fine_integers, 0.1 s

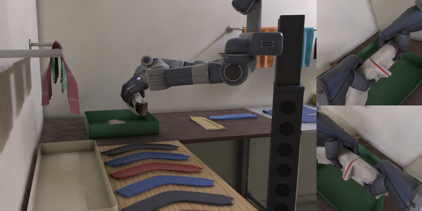R 656 -184 136, -12 19 -97, 70 71 6, 17, tips 17 34 123, 20 70 125, 4 62 123, -12 62 122, -28 64 110. L 601 -100 135, 12 -19 -98, -95 -30 -6, 21, tips 16 -27 125, 21 -69 126, 4 -56 125, -12 -55 121, -28 -58 109. Base. Camera -28 1544 468, 29 -94 -19, -96 -29 0
65629,-18447,13630,-11138,-27352,-2039,1672,1746,3435,12285,2026,7003,12518,378,6211,12309,-1247,6239,12173,-2758,6359,10952,60147,-10035,13539,24478,-18134,3182,2058,1610,-2709,12504,2090,-6939,12594,360,-5595,12517,-1205,-5540,12130,-2757,-5750,10902,0,0,0

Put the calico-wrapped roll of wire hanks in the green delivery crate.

65824,-18744,12826,-11010,-27382,-2034,228,1701,4880,11808,2019,5711,12230,380,6173,12294,-1249,6227,12173,-2766,6351,10954,60293,-10239,12753,24472,-18126,3185,558,1533,-3059,12450,2080,-6551,12470,359,-5578,12509,-1205,-5526,12127,-2764,-5742,10903,4,0,-1
